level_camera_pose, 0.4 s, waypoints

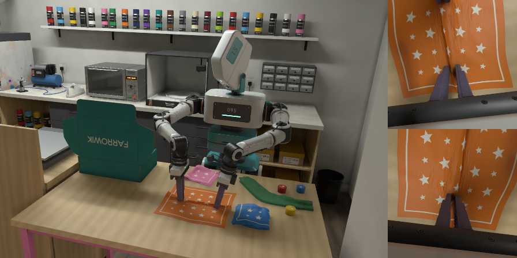R -31 733 1226, 5 100 -2, -26 0 -96, 8. L 130 732 1180, -18 98 5, 26 0 96, 16. Base. Camera 747, 1 32 95, 100 -4 0
R492683556505600498474500404008 L532683545482598505526500596016 B500500500

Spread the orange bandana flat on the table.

R493685556505600499473501404000 L533684545482598505527500596008
